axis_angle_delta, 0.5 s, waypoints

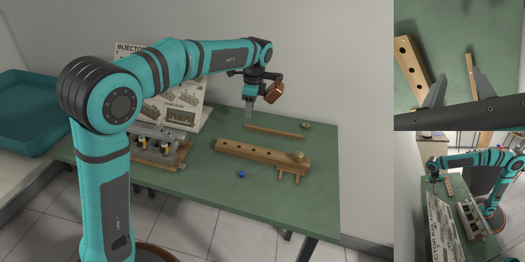R 709 109 104, -1 0 -100, 85 52 0, 46. Camera 50 -420 671, 48 62 -62, 78 -63 -3

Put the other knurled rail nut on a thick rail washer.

position: 16.8 -11.6 -3.9; rotation: -0.01 -0.01 1.00 22.3
